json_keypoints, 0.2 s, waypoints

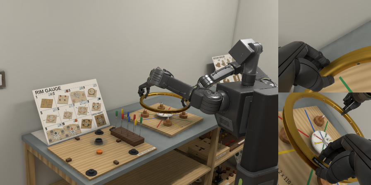R 449 51 133, 1 0 -100, 82 58 1, 11, tips 13 29 104, 20 53 105, 5 54 105, -8 36 47, -18 35 43. L 694 227 133, -1 0 -100, -81 -59 1, 7, tips 13 -28 104, 21 -47 105, 5 -47 104, -9 -36 47, -18 -35 43. Base. Camera -980 1173 787, 84 -45 -31, -46 -89 7
{"right": {"points": [447.9, 50.9, 253.4, 436.1, 42.2, 133.3, 461.7, 60.3, 133.5], "thumb": [12.6, 29.4, 103.8], "index": [20.1, 53.0, 104.9], "middle": [4.9, 53.6, 104.9], "ring": [-8.4, 35.7, 47.2], "little": [-18.3, 35.0, 43.1]}, "left": {"points": [695.4, 227.6, 253.4, 683.6, 219.6, 133.5, 705.3, 235.4, 133.4], "thumb": [12.7, -27.8, 104.3], "index": [21.2, -47.5, 105.5], "middle": [4.6, -47.1, 103.9], "ring": [-8.5, -35.9, 46.9], "little": [-18.2, -34.9, 42.5]}, "base": [0.0, 0.0, 0.000]}

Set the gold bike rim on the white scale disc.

{"right": {"points": [466.2, 22.4, 203.8, 459.7, 15.9, 83.8, 474.2, 29.7, 83.9], "thumb": [14.8, 44.6, 97.9], "index": [18.7, 43.7, 102.0], "middle": [4.6, 46.9, 102.5], "ring": [-8.6, 35.1, 46.8], "little": [-18.0, 35.1, 43.2]}, "left": {"points": [684.0, 235.6, 204.5, 676.6, 229.0, 84.5, 690.8, 243.0, 84.5], "thumb": [13.0, -45.2, 98.1], "index": [17.7, -36.4, 101.1], "middle": [4.6, -44.2, 102.1], "ring": [-8.8, -35.2, 47.5], "little": [-17.9, -34.9, 42.6]}, "base": [0.0, 0.2, 0.000]}
